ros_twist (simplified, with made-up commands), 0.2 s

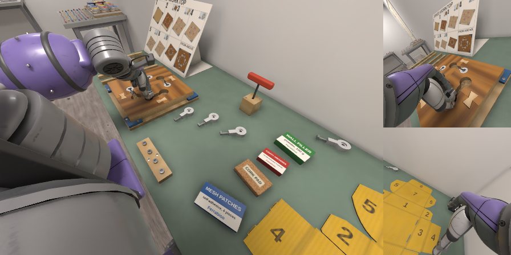R 277 -417 284, 0 0 -100, 99 -17 0, 96, tips 15 -12 123, 21 106 124, 4 106 125, -13 107 122. L 291 512 64, 16 -2 -99, -40 -92 -5, 22, tips 15 -27 124, 24 -64 126, 7 -64 125, -10 -43 56. Base. Head 53 49. Camera 154 62 380, 39 52 -76, 80 -60 0

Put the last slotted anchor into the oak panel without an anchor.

right_twist: {linear: {x: 0.000, y: 0.000, z: 0.000}, angular: {x: 0.00, y: 0.00, z: 0.00}}
right_gripper: {position: 0.096}
right_thumb: {thumb_x: 0.000, thumb_y: 0.000, thumb_z: 0.000}
right_index: {index_x: 0.000, index_y: 0.000, index_z: 0.000}
right_middle: {middle_x: 0.000, middle_y: 0.000, middle_z: 0.000}
right_ring: {ring_x: 0.000, ring_y: 0.000, ring_z: 0.000}
left_twist: {linear: {x: -0.003, y: -0.001, z: -0.021}, angular: {x: 0.00, y: 0.00, z: 0.00}}
left_gripper: {position: 0.008}
left_thumb: {thumb_x: 0.000, thumb_y: 0.000, thumb_z: 0.000}
left_index: {index_x: 0.000, index_y: 0.000, index_z: 0.000}
left_middle: {middle_x: 0.000, middle_y: 0.000, middle_z: 0.000}
left_ring: {ring_x: 0.000, ring_y: 0.000, ring_z: 0.000}
cmd_vel: {linear: {x: 0.000, y: 0.000}, angular: {z: 0.00}}
head: {pan: 0.00, tilt: 0.00}
